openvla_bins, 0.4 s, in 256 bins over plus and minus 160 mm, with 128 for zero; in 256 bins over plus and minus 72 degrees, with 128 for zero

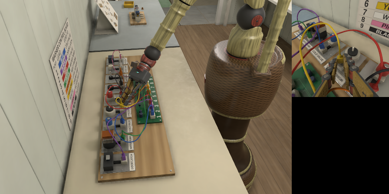R -102 20 1167, -49 86 -15, -79 -36 50, 16. Base. Camera 807, -1 -79 -62

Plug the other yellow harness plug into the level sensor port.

129 133 132 128 128 128 0 128 128 128
